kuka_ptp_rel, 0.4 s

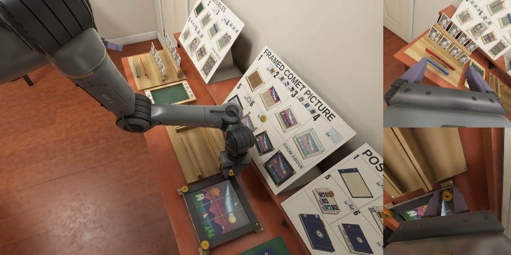R joints 13 -7 43 80 71 -75 13, 330 -469 36, 0 0 -100, 81 -58 0, 31. L joints -38 32 8 115 -18 -12 -128, 394 327 172, 80 -26 -53, -8 -94 34, 94. Torso joints 607. Base. Camera -54 -654 807, 44 45 -78, 71 -70 -1

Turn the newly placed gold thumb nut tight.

R: PTP_REL {A1 -6.38, A2 2.55, A3 -7.16, A4 2.77, A5 -9.42, A6 -6.12, A7 -15.89}
